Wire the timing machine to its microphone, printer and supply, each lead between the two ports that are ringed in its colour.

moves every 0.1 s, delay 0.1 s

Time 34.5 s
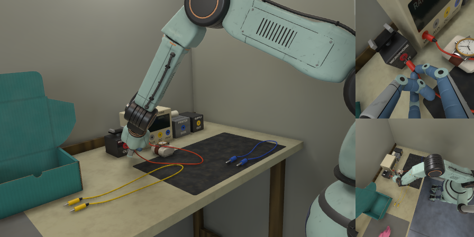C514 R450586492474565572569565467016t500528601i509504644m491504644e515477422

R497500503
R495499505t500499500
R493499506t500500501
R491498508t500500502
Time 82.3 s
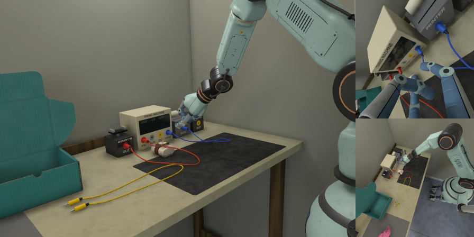C514 R490571519438568540559573466031t500528602i519511646m482511646e552461443

R477498449498482499500
R477499450499483499500
R477500450499482499500
R477500451498482499500
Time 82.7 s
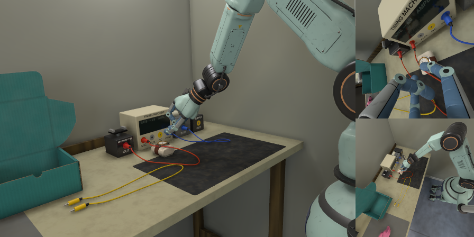C514 R480570497432569523567572480031t500528602i519511646m482511646e549457436

R477501451498482499500
R477501451499481499500
R478500451500481500500
R478500451500481500500
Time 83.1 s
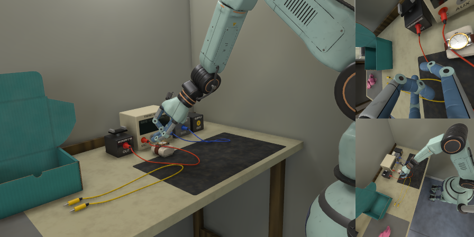C514 R469570475430571503571571497031t500528602i519511646m482511646e545456432

R478502452499481500500
R478504453499481500500
R477507453499481500500
R478510454499481500500
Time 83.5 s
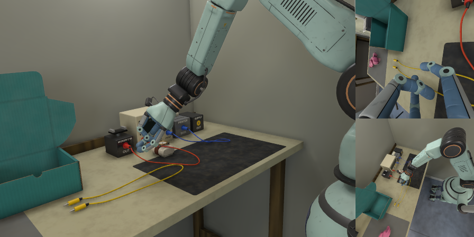C514 R459571454432571483569570517031t500528603i519511646m482511646e539456428

R479513454499480500500
R479513456500481500500
R481512460500483500500
R484511465500485500500
